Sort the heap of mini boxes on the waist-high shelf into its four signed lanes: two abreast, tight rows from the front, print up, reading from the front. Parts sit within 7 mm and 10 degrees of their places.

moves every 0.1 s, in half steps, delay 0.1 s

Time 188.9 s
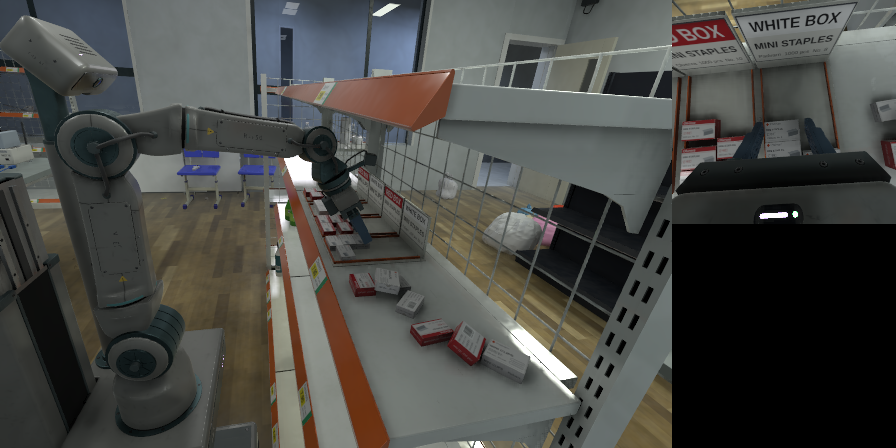C522 R522573415550586510519500402058e411523377

R536480416506520497500
R546484395506524497500
R549482384506526497500
R551486377507528496500
R552488375507528496500
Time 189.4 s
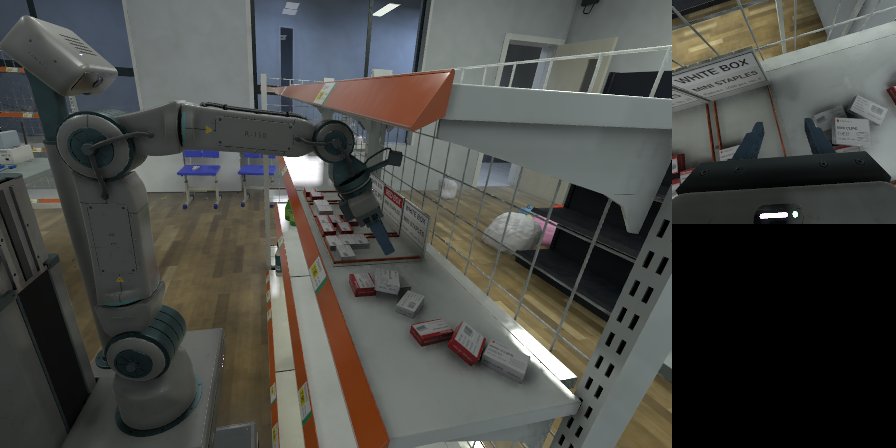C522 R531569392553585504500505400058e413523376

R552494375507528496500
R552498375506528497500
R549500375507528499500
R549500375506530503500
R548502377504530507500
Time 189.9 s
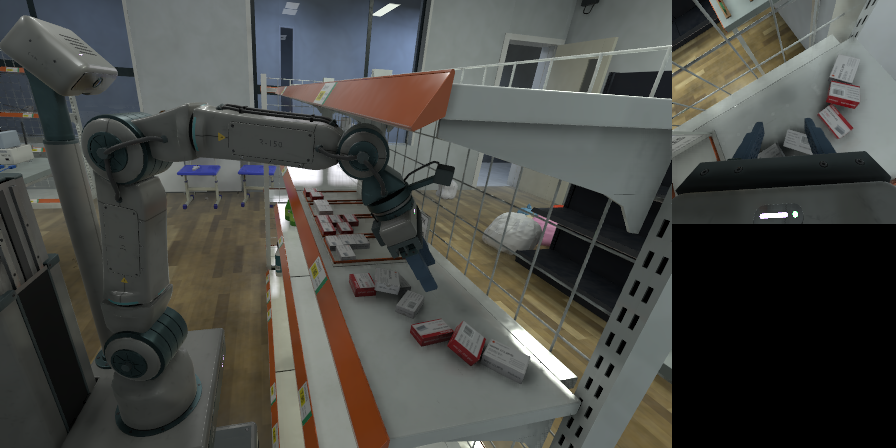C522 R545567357554584495473512404058e427524373

R545506382501528510500
R535512400500524517500
R526514423497520523500
R515512452495514518500
R508506473497508511500
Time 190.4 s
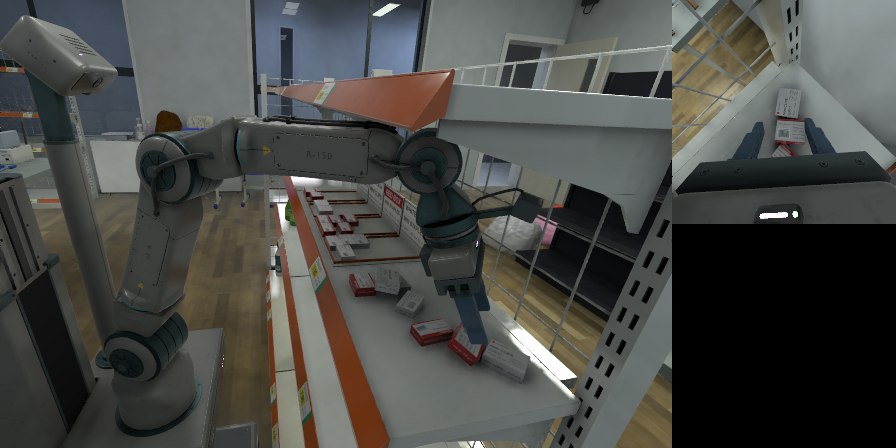C522 R553570335540590486454506411058e444528369

R502500490
hold
R500500500
hold
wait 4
R499504501499508501500
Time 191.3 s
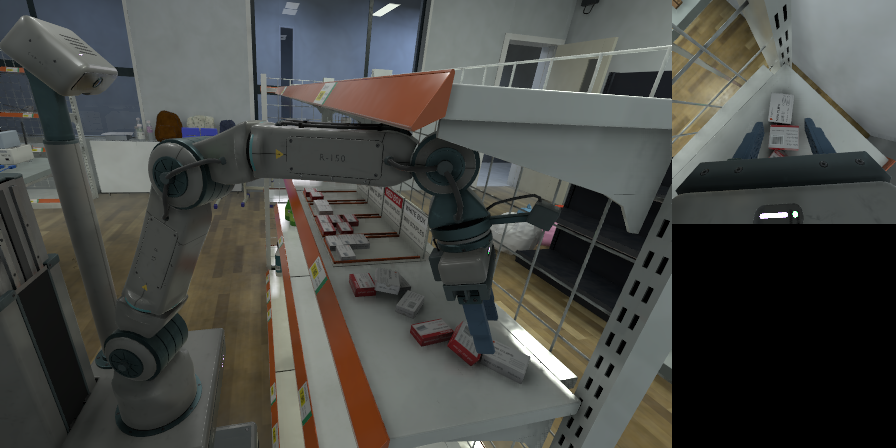C522 R554570332537591484452504412058e449530368

R499510501497514506500
R497520506496516507500
R493526507497512506500
R489528508498508504500
R490526507
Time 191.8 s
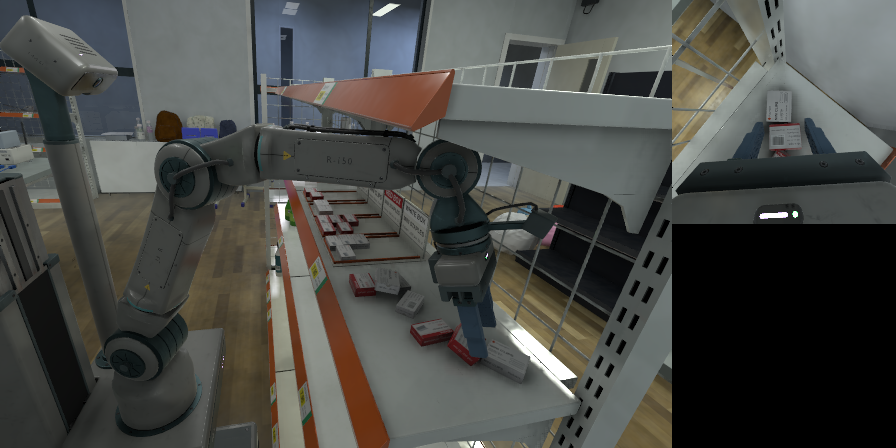C522 R553574333532592479444500417058e450530369

R494520506
R494512503
hold
R500502500
hold
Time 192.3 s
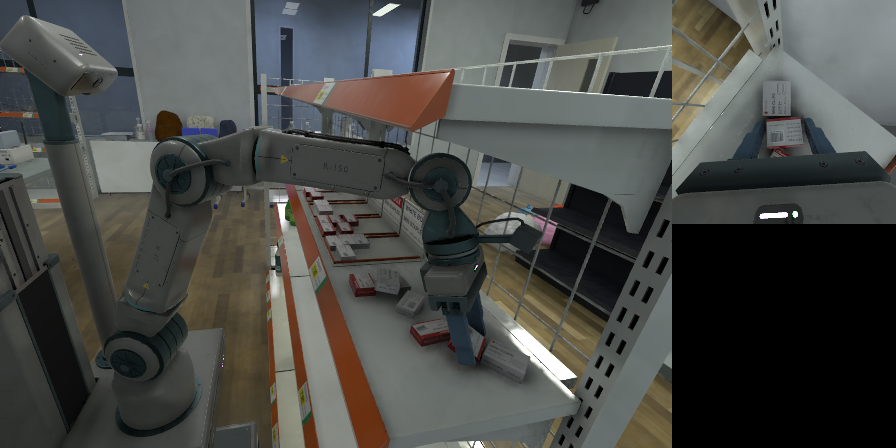C522 R551578334531593478443500418058e448530370

hold
R500500500500500500481
hold
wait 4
R501494499
R503486497501500499500
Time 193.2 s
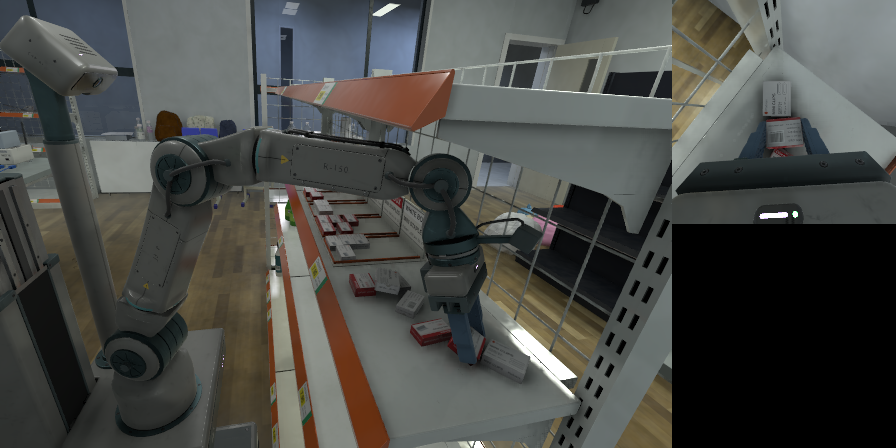C522 R551578334531593478443500418047e449530370

R504474493506506497500
R500468492514512495500
R487476495529524489500
R472488499541538485500
R455494502557552487500
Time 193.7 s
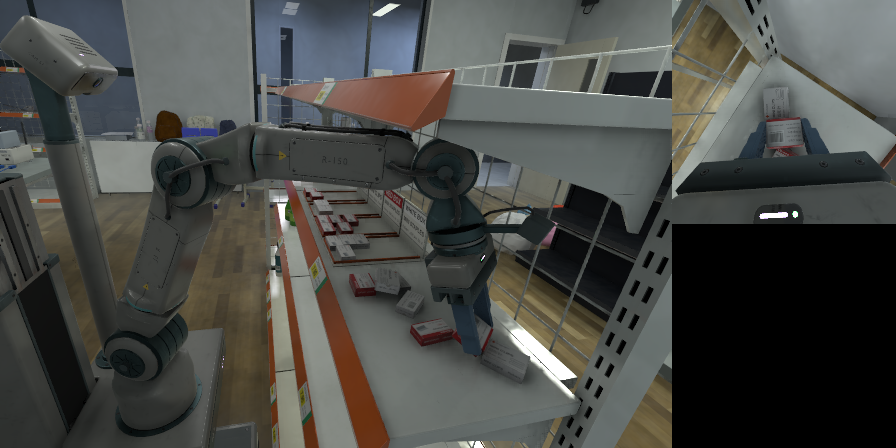C522 R551573333533593485436511424047e448530368

R448494503567560492500
R443494502572562500500
R442494503573562507500
R441498502575562514500
R441502502575562520500
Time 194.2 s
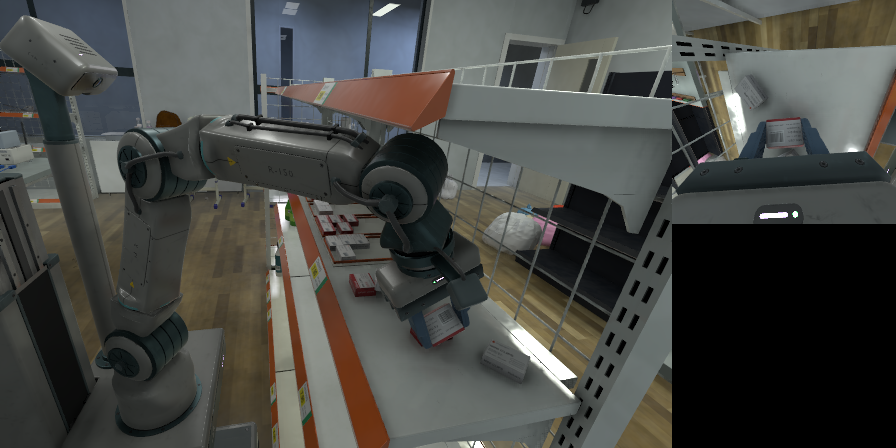C522 R538571334539590519411542481047e439527365

R442512503573558527500
R446518502570552530500
R453516500559540527500
R465512501543530522500
R479508501528518515500
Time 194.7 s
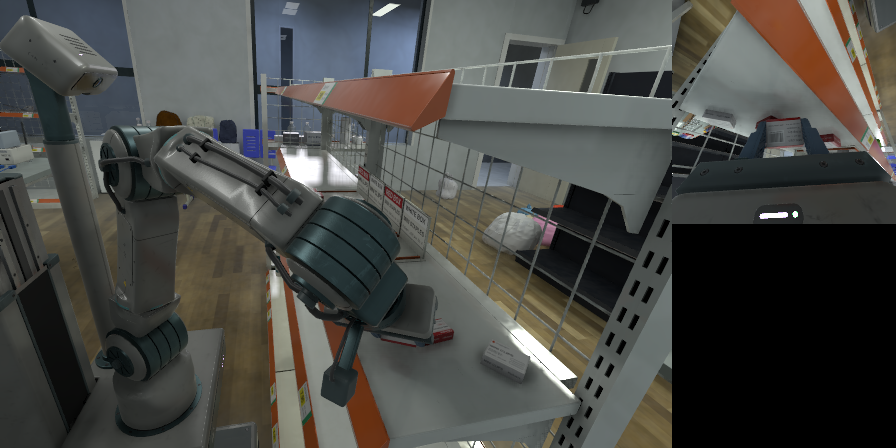C522 R524574334539576553412514546047e435526362

R487504501515510510500
R494502500
hold
hold
hold
hold
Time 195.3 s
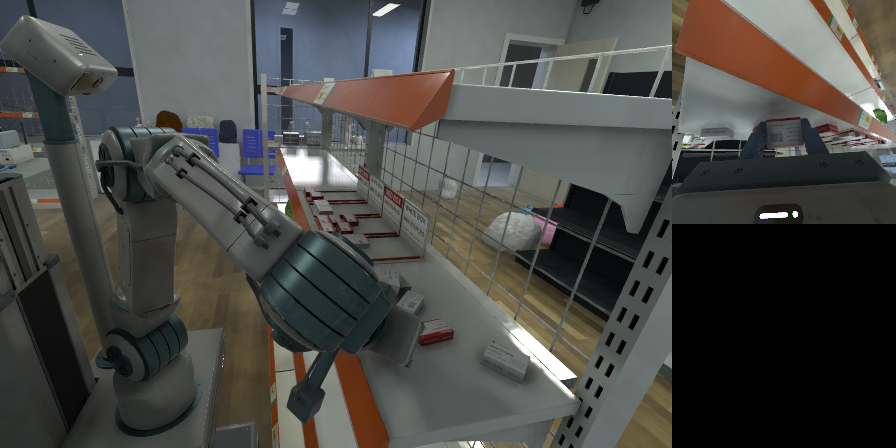C522 R521575335538571559416500555047e436526361

hold
R500504500
R501510501
R501514501
R501514501
R500510500
R500508500
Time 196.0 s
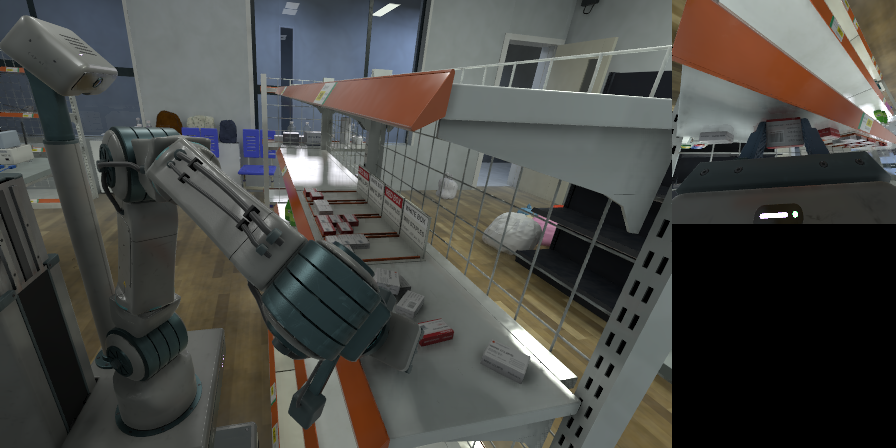C522 R521578335538571559416500554047e436527361

hold
hold
hold
R500500500500502500510
R500500500500502500508
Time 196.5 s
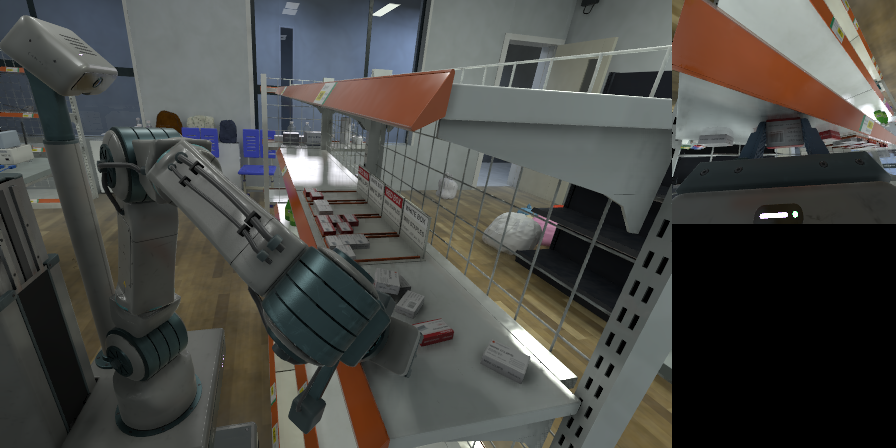C522 R521579335538571559416500555047e436527361

hold
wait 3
R500500500496500504500
R500500500489500508500
R501502501471498519500
R500506503454498530500
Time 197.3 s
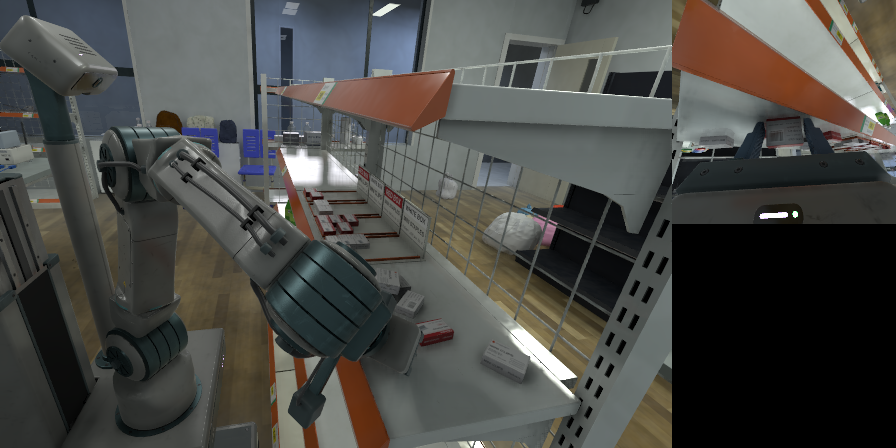C522 R521579335536576555417500555055e436526363

R501508504437498541500
R500504503424500548500
R501500499417500552500
R501498499414500555500
R501498499415500553500
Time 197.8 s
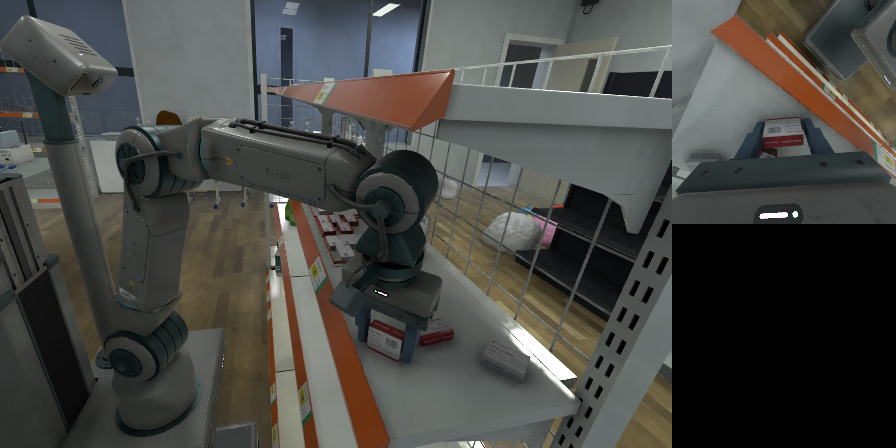C522 R521580335504600507416500555055e439527368

R501494501418500551500
R500492503431500544500
R503494503445500536500
R500496500464500523500
R500498500481500512500
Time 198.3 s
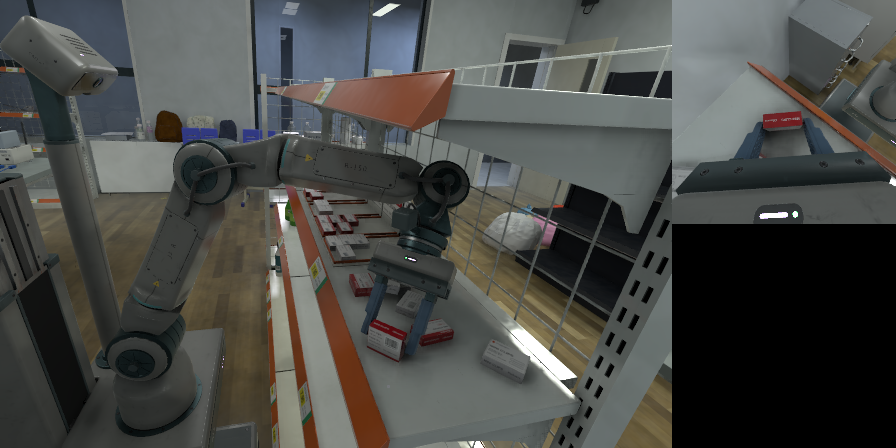C522 R522578335465576445416501555055e456533379

R497500500493500504500
hold
hold
hold
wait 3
R500500500506500497500
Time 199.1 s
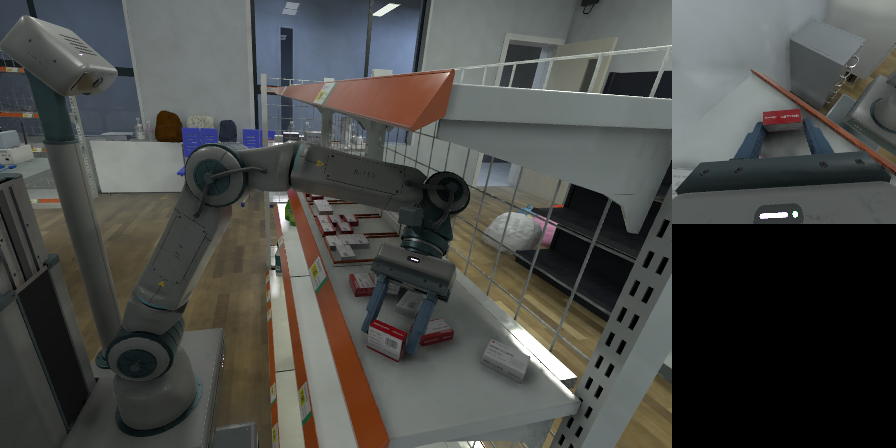C522 R521578336462571441416501555055e456533379

R501500499513500493500
R500500497514500492500
R501500499514500492500
hold
R500500500
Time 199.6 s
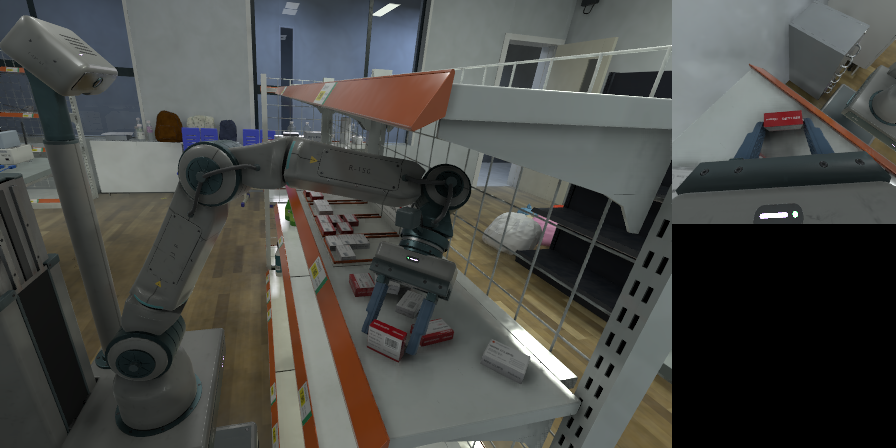C522 R522578335467579448416500555055e454532378

hold
hold
R500500500500500500484
hold
hold
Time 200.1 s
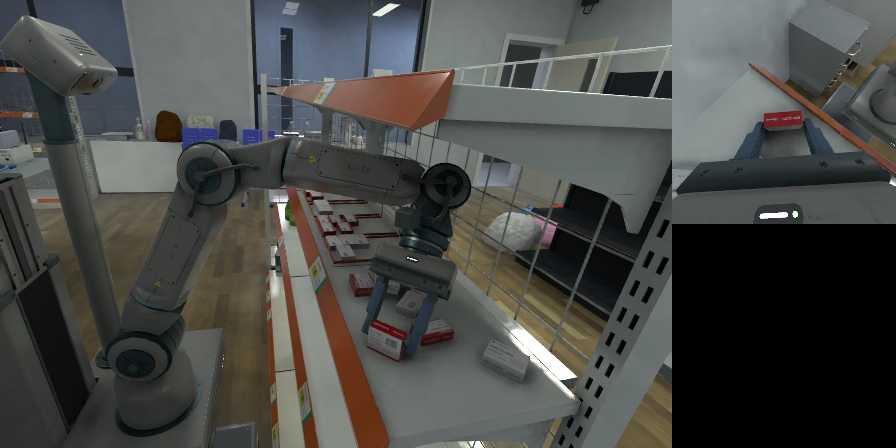C522 R522578335467579449416500555047e454532378

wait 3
R500492500500500500490
R498484504501496501500
R498476521504480504500
R495470544507460507500
R493466571507436513500
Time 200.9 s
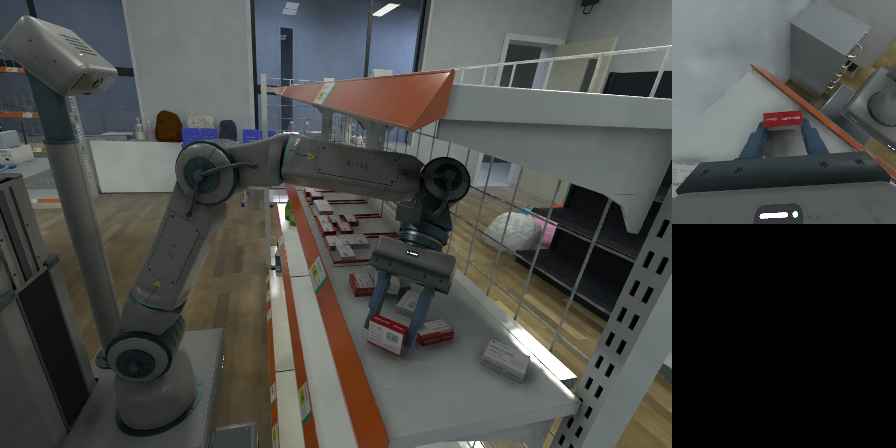C522 R522576337468579448413498550047e453531378

R492462588505416517500
R492460599500406523500
R491462603495402527500
R492472607488404531500
R491480609485404534500
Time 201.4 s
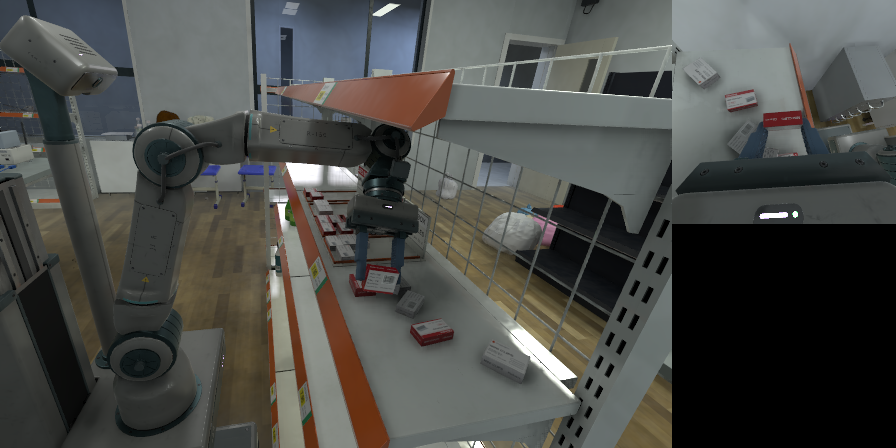C522 R520566359497577437404481481047e435525380

R488492611488406539500
R486498613491408545500
R488504614489408546500
R488504614486408544500
R485504614482408542500
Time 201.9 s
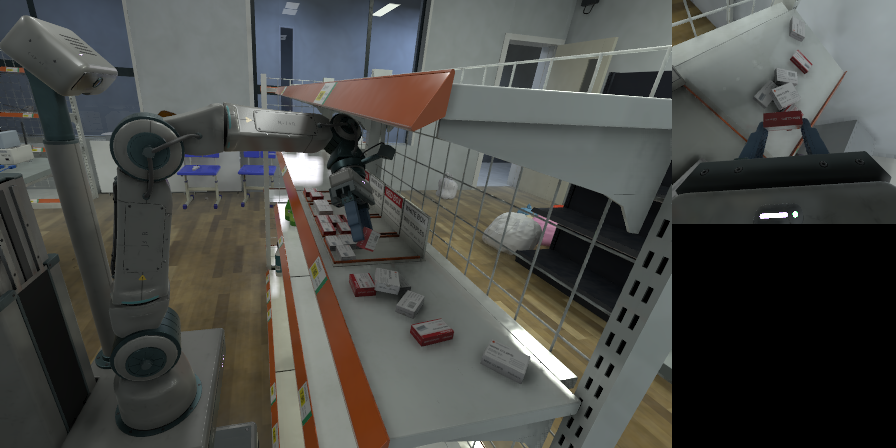C522 R517564388525575439461450423047e426524381

R486504616479408539500
R485504617478406538500
R483502616479406536500
R485502617477404533500
R485504617475404529500
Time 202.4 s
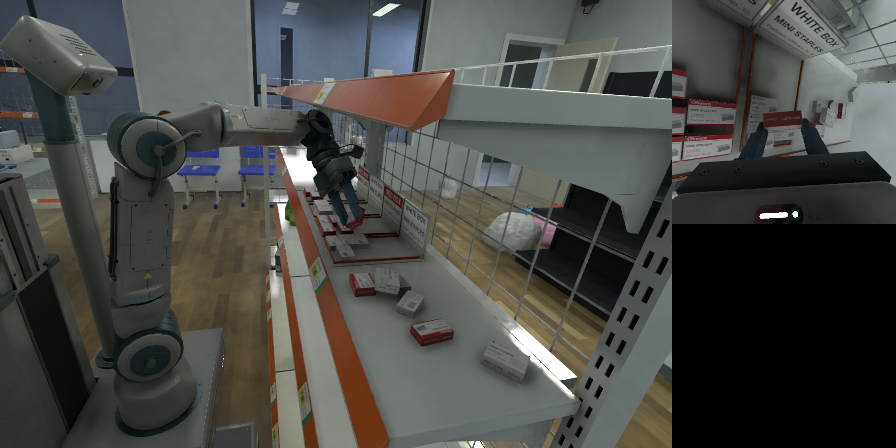C522 R513565421545578456552437442047e425524385

R483504618471402522500
R482502617469402516500
R483502618464404512500
R485502617462404509500
R485504617459406503500
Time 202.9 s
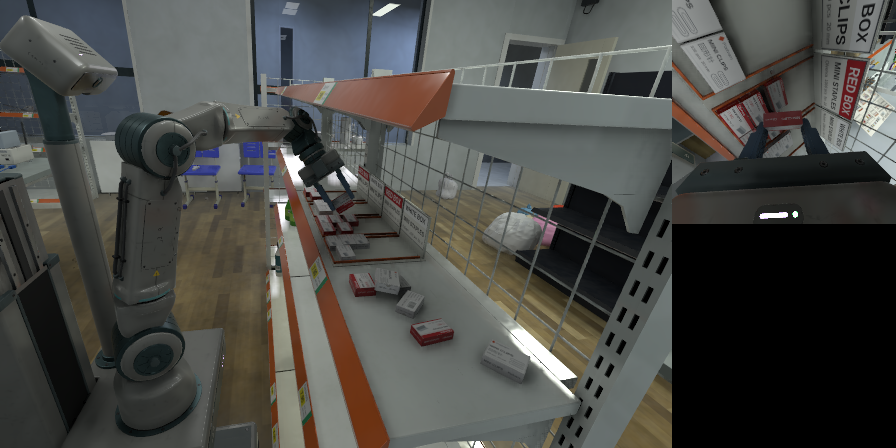C522 R509566448558578477581443513047e426525389

R483506616456406498500
R482508617453408492500
R483508616451410486500
R483508613451414481500
R483508610451418478500
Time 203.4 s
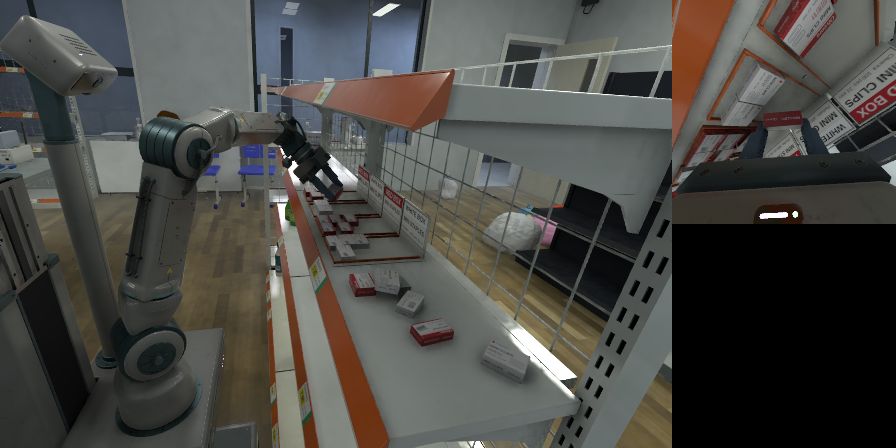C522 R505567478570571500537464586047e431527397

R485508592457432478500
R489510572464448479500
R493508545476466487500
R497504525487482493500
R500500508
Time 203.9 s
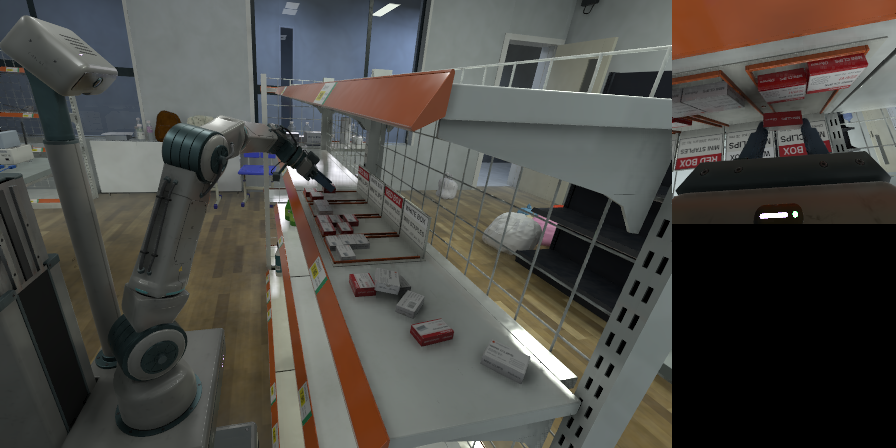C522 R501570500577562516481498598047e435531405

R500500503499498499500
hold
hold
hold
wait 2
R501510499
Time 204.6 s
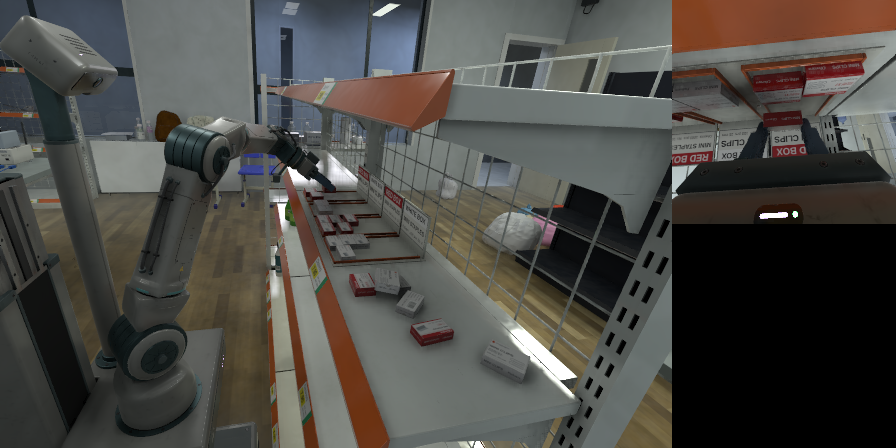C522 R502570501577561517479499598047e436531406

R501522499500498497500
R503526500
R500520500
R500516500
R500514500
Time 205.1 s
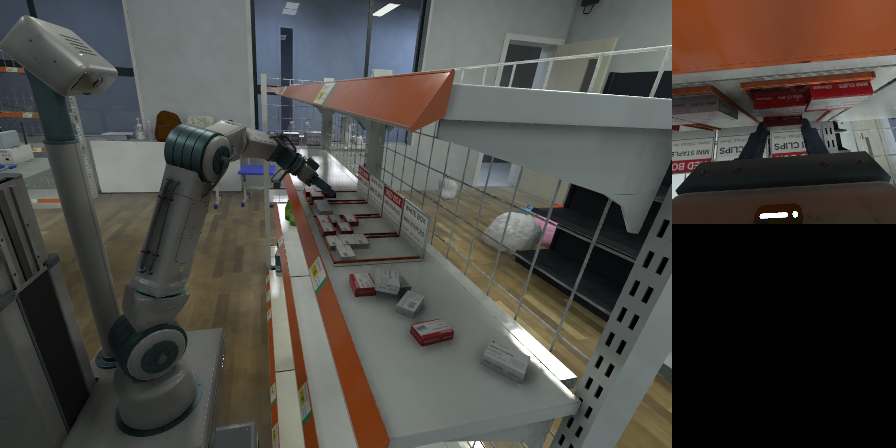C522 R502575501578560518478500598047e436531406

R500508497
R497504494
R493500493
R487500495
R483500497
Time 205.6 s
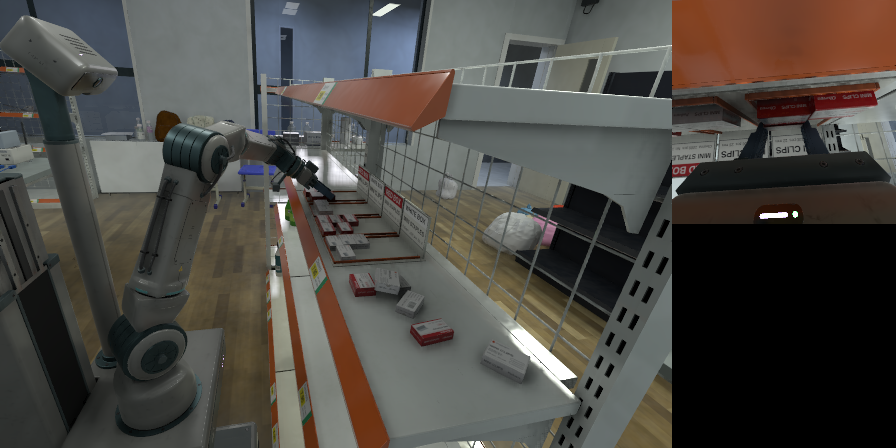C522 R501576500578560518478500598047e435531405

R483500497
R489500497
hold
hold
hold
R500500500500500500510
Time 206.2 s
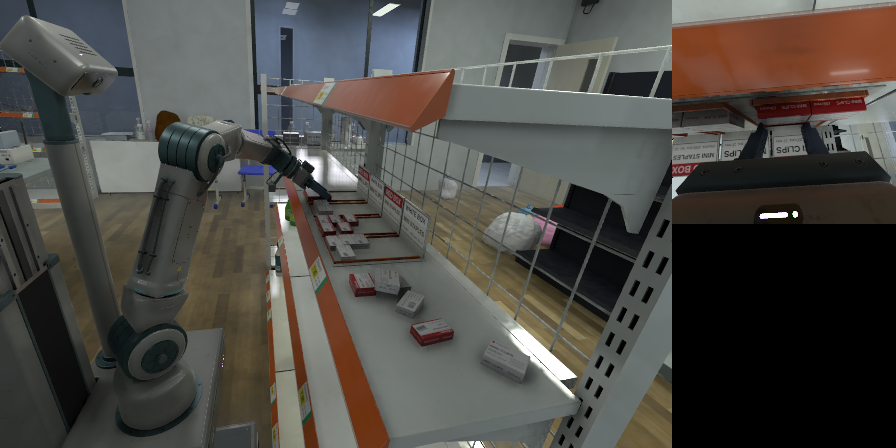C522 R498576500578560518478500598047e434530404

R500500500500500500505
hold
hold
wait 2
R500492500
R500484497501502501500
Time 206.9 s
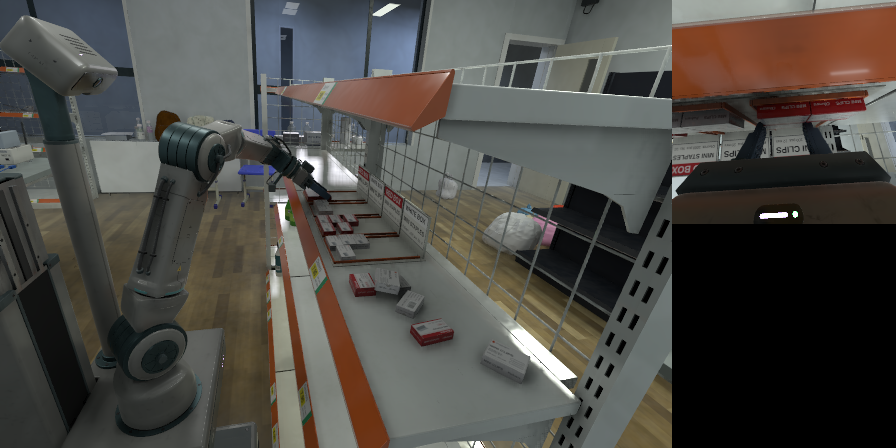C522 R498576500578560518478500598052e434530404

R505472487506504503500
R509466472511508506500
R515466444522518509500
R526478411534530512500
R538490381542540518500
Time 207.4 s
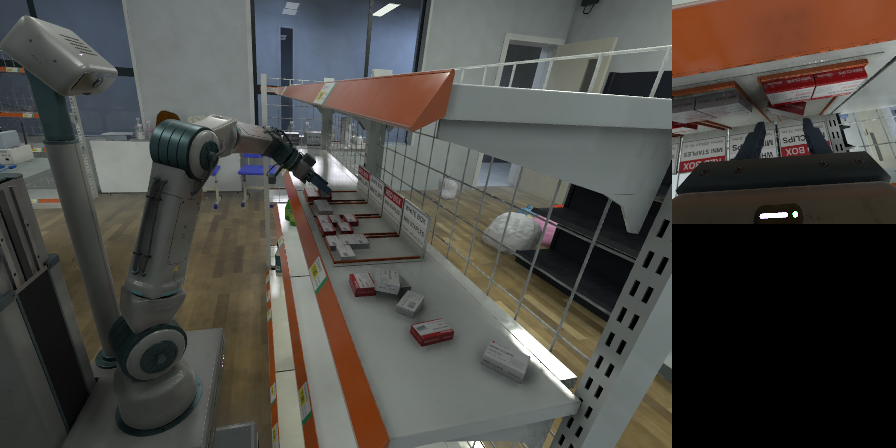C522 R499569496577561519484490598054e431528399

R548504362546546522500
R547502367550548524500
R535490366552550522500
R535492369550550521500
R537496371550550521500
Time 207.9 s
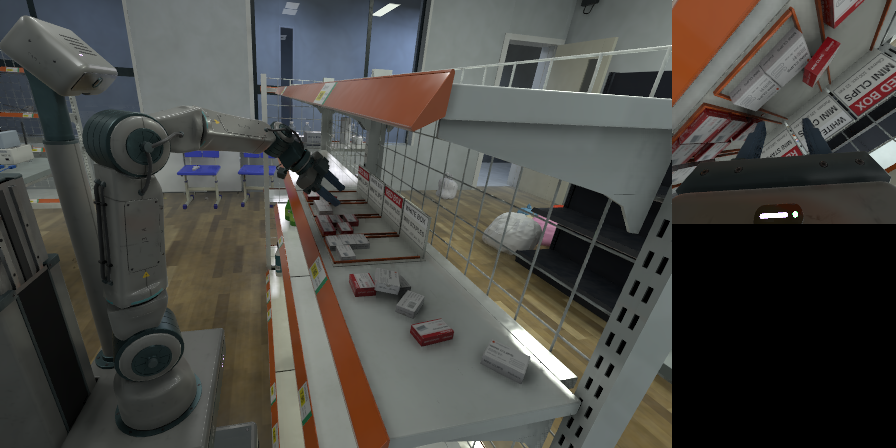C522 R510567460573567518530447579052e413523378

R537496368549550522500
R537496368549550522500
R538496369548552521500
R538498369548552521500
R538498369548554521500
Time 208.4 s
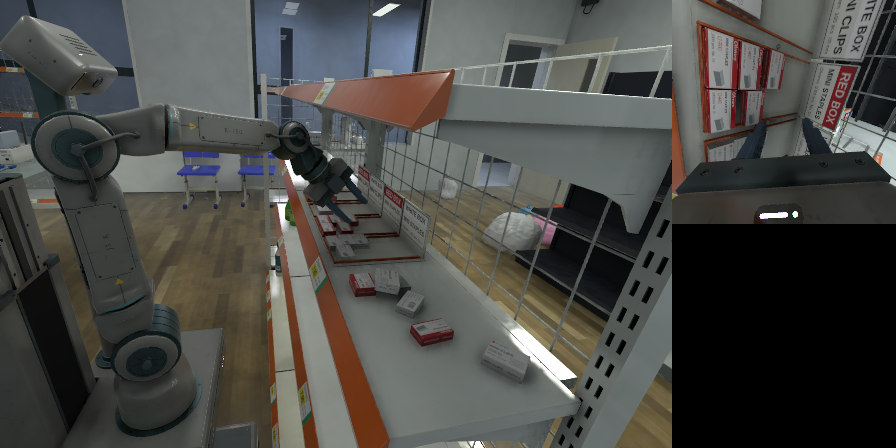C522 R518566430568571517564431534052e404523372

R537498368545554521500
R538498366545554521500
R540500368545554521500
R538498369543556519500
R538498369542558521500
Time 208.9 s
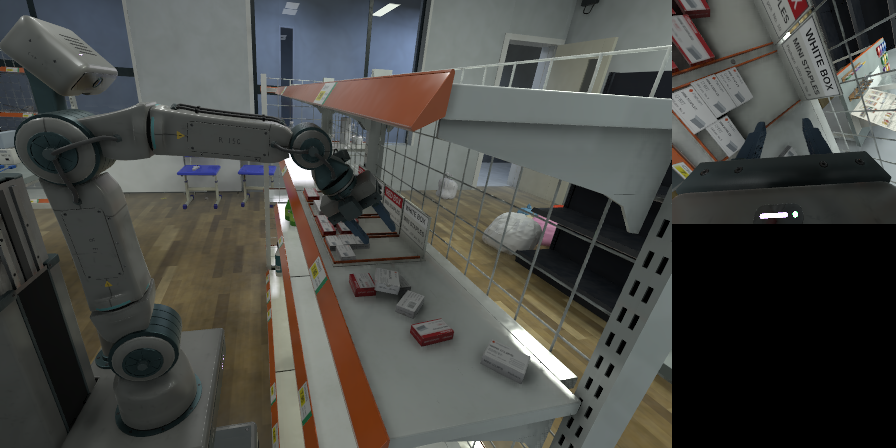C522 R528566396563576517577443472052e404523370

R537500368541558522500
R538506369539558523500
R535514372535558528500
R532524378530556535500
R526530394523548536500
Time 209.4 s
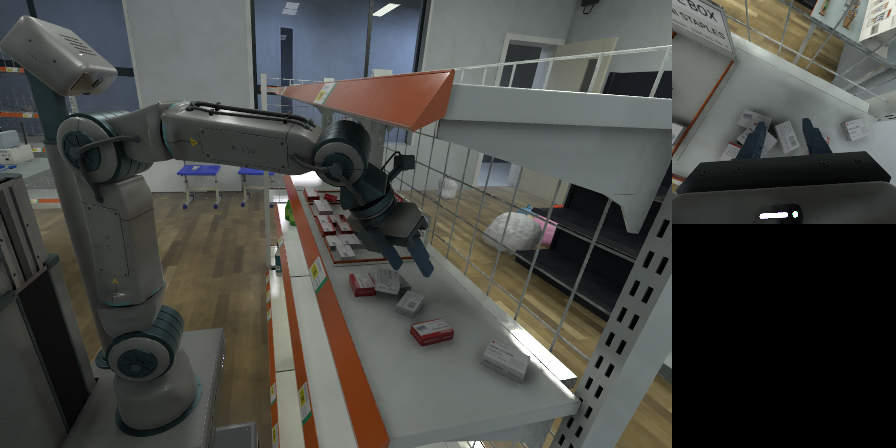C522 R538567359553584515553481418052e425524372

R519530418515538533500
R510520449507524524500
R505510473503514514500
R502504487
hold
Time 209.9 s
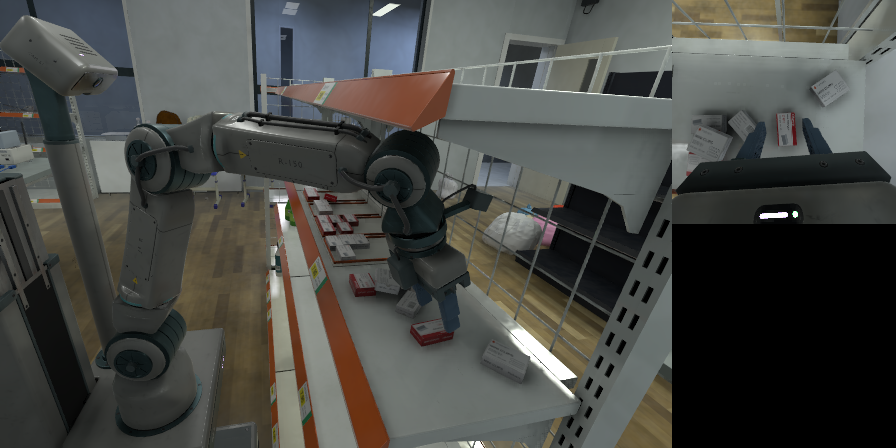C522 R541572344537592513533499406052e439526372

R500500500
hold
hold
hold
R500500500500500500490
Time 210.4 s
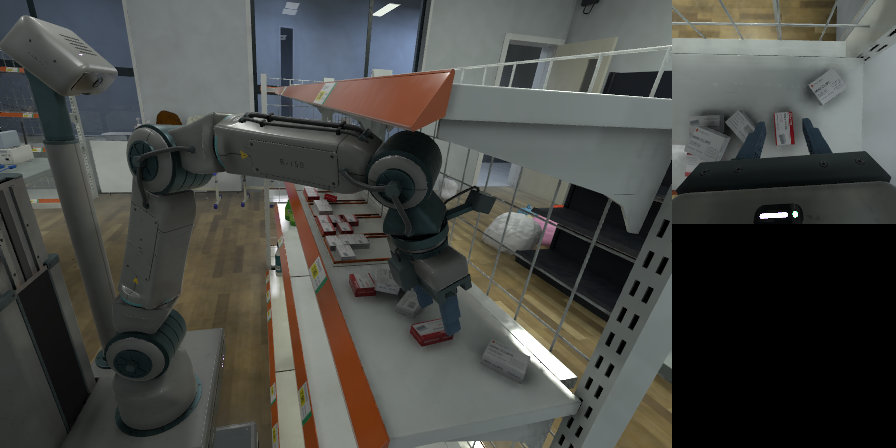C522 R541572343537592512533499406052e439527372

hold
hold
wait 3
R500504500
R499508501
R499516501
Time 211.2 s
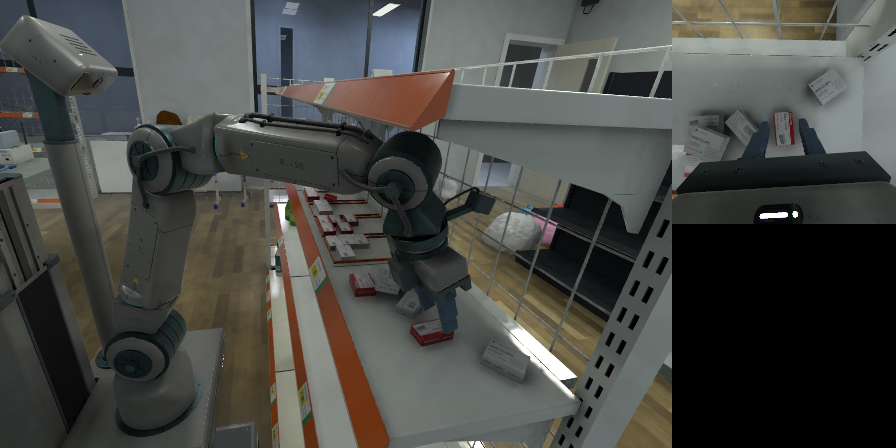C522 R541573343537592512533499406042e439526372

R499522501
R499528501
R500526500
R499518499
R500510497
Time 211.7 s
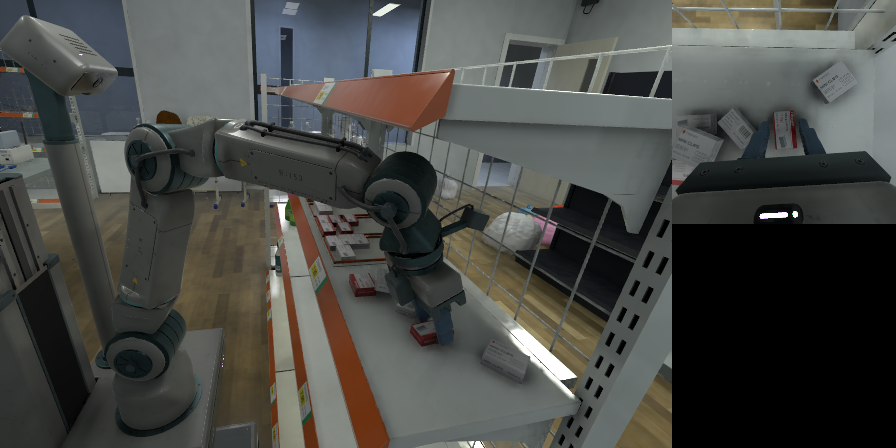C522 R541579343537592512533499406042e439526372

R500506500
hold
hold
hold
R500498500500500500480
hold
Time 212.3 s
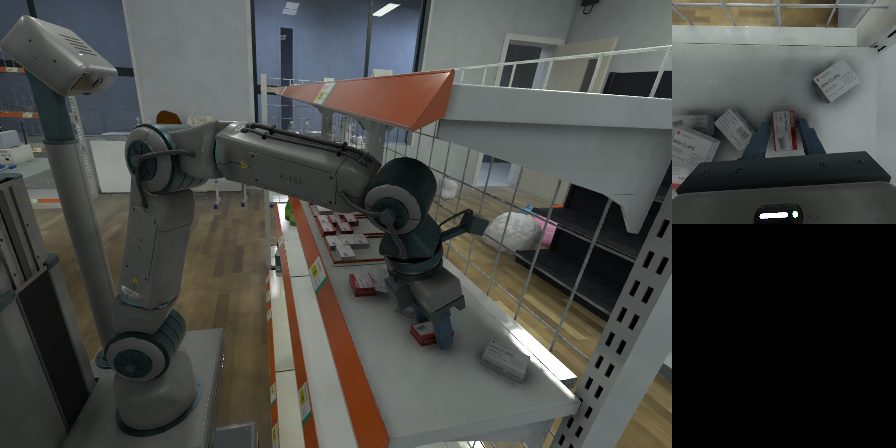C522 R541580343537592512533499406042e439526372

hold
hold
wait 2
R499492499
R499484501
R497470514499494496500
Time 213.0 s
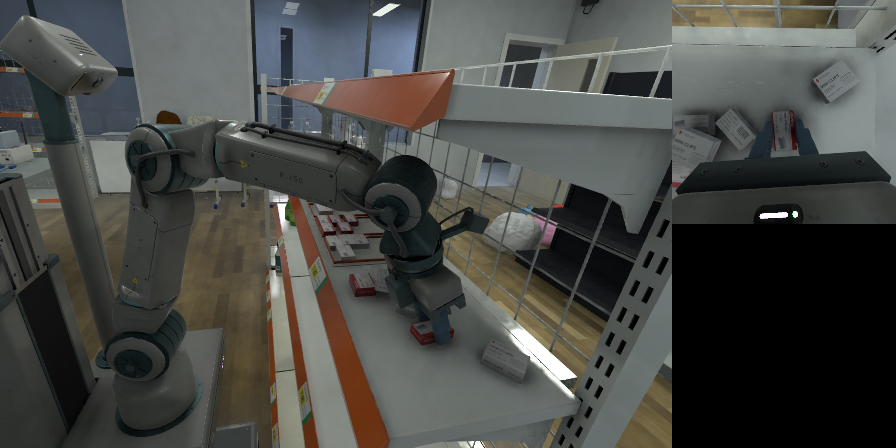C522 R541578343537592512533499406030e439526372

R496460534499486490500
R491454566499474479500
R489456596498464469500
R483462621495454466500
R480470633491450470500
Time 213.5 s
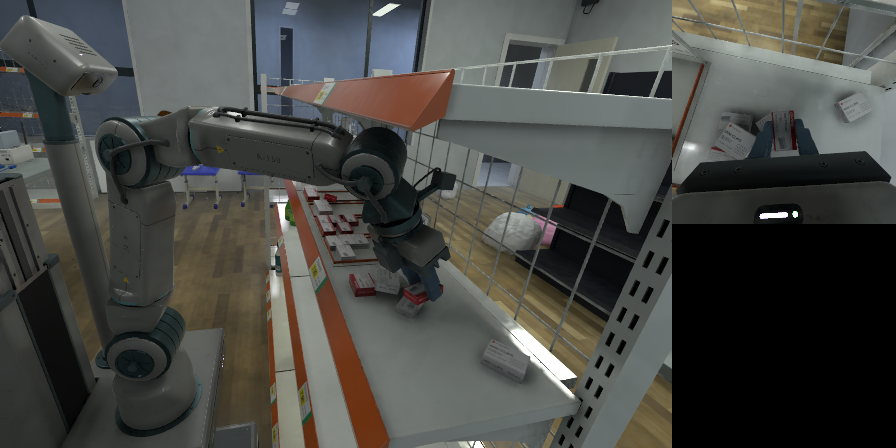C522 R539569359549585519551491414030e429524373

R477484638486446480500
R476498640483446488500
R473510639482444495500
R470514639483444500500
R469514638483442502500
